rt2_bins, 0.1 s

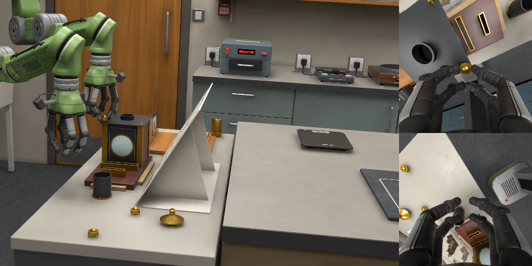R 429 -412 144, 0 0 -100, -83 55 0, 14, tips 18 -15 147, 18 15 147, -18 14 146, -18 -15 147. L 436 -134 169, 0 0 -100, -48 -88 0, 18, tips 18 17 146, 18 -17 146, -18 -6 142, -18 6 142. Base. Camera 863 -1706 543, -8 97 -25, 99 9 6

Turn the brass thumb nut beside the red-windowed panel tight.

0 128 128 128 128 128 128 226 128 128 128 128 128 128 128 128 128 128 128 128 130 130 128 128 128 87 249 128 128 128 128 128 128 128 128 128 128 128 128 128 128 128
